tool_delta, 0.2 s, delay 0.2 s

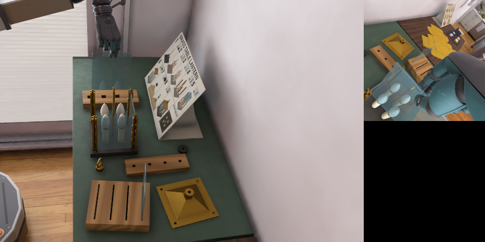R -144 748 1137, 0 100 -1, 46 -1 -89, 0, tips 15 41 123, 23 59 122, 6 53 124, -8 28 64, -17 31 57. Base. Camera 1906, 10 67 73, 99 -15 0

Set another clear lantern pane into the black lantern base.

R508501500500500499499t499510496i500496499m500493497r500500498l501500501 B500500500
